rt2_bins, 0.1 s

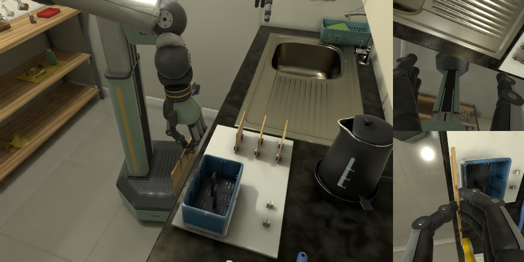R 246 -628 186, 11 -3 -99, 96 -26 12, 0, tips 0 -9 144, 23 7 146, 0 7 146, -23 7 146. L 482 -61 342, 0 0 -100, 0 -100 0, 126, tips 0 76 145, 23 -74 147, 0 -74 147, -23 -74 147. Base. Camera 311 -1156 693, -6 75 -66, 100 7 -1

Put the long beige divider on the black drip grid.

0 140 122 137 128 126 130 255 128 128 128 128 128 128 128 128 128 128 128 128 128 128 128 128 128 128 0 128 128 128 128 128 128 128 128 128 128 128 128 128 128 128
